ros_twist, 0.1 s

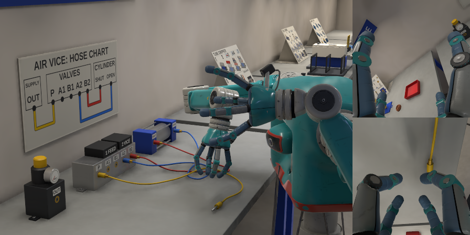R 328 -4 91, 19 24 -95, -15 97 21, 40, tips 0 -27 123, 27 0 123, 0 27 123, -27 0 123. L 356 419 385, 97 -25 -7, -25 -97 -4, 126, tips 0 73 123, 73 0 123, 0 -73 123, -73 0 123. Base. Camera 434 1466 623, -1 -97 -24, -100 1 0

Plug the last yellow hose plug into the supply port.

right_twist: {linear: {x: -0.099, y: 0.040, z: -0.039}, angular: {x: -0.13, y: 0.09, z: 0.33}}
right_gripper: {position: 0.040}
right_thumb: {thumb_x: 0.000, thumb_y: 0.000, thumb_z: 0.000}
right_index: {index_x: 0.000, index_y: 0.000, index_z: 0.000}
right_middle: {middle_x: 0.000, middle_y: 0.000, middle_z: 0.000}
right_ring: {ring_x: 0.000, ring_y: 0.000, ring_z: 0.000}
left_twist: {linear: {x: 0.000, y: 0.000, z: 0.000}, angular: {x: 0.00, y: 0.00, z: 0.00}}
left_gripper: {position: 0.126}
left_thumb: {thumb_x: 0.000, thumb_y: 0.000, thumb_z: 0.000}
left_index: {index_x: 0.000, index_y: 0.000, index_z: 0.000}
left_middle: {middle_x: 0.000, middle_y: 0.000, middle_z: 0.000}
left_ring: {ring_x: 0.000, ring_y: 0.000, ring_z: 0.000}
cmd_vel: {linear: {x: 0.000, y: 0.000}, angular: {z: 0.00}}
